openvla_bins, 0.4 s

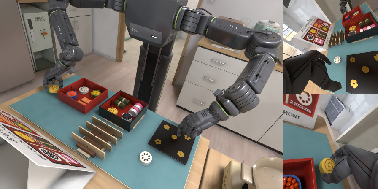R -424 -32 795, -17 80 58, -95 4 -32, 27, tips 13 12 105, 13 67 106, 5 36 59, -8 34 52, -18 33 47. L 160 134 565, -17 79 59, 97 4 23, 37, tips 12 -5 105, 13 -73 106, 5 -36 62, -8 -34 55, -18 -33 50. Base. Camera 1281, 17 -79 -59

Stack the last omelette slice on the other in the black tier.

182 117 100 128 128 128 38 127 129 127 128 127 127 128 128 127 128 128 127 128 129 127 128 128 128 128 128 128 116 128 128 128 128 128 128 128 128 128 128 128 128 128 128 128 128 128 128
